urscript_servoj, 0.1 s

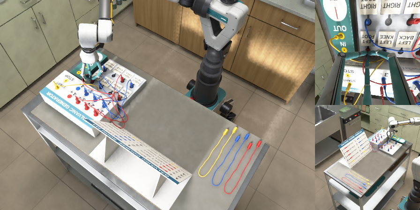R joints 121 48 -116 98 98 -82 -20, 653 -315 85, 9 -11 -99, 40 91 -6, 2, tips 0 -8 200, 6 3 198, -7 3 199. Torso joints 274. Base. Camera 1078 501 1157, -41 -36 -84, -67 74 1
servoj([2.1153, 0.8342, -2.0198, 1.7181, 1.7027, -1.4388, -0.3468])
rq_move(252)
set_thumb([0.000, -0.008, 0.200])
set_index([0.006, 0.003, 0.198])
set_middle([-0.007, 0.003, 0.199])
set_torso([0.274])
set_base([0.000, 0.000, 0.0000])

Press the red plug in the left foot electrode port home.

servoj([2.1171, 0.8363, -2.0172, 1.7191, 1.7058, -1.4466, -0.3468])
rq_move(234)
set_thumb([0.000, -0.016, 0.199])
set_index([0.014, 0.008, 0.199])
set_middle([-0.014, 0.008, 0.199])
set_base([0.000, 0.000, 0.0001])
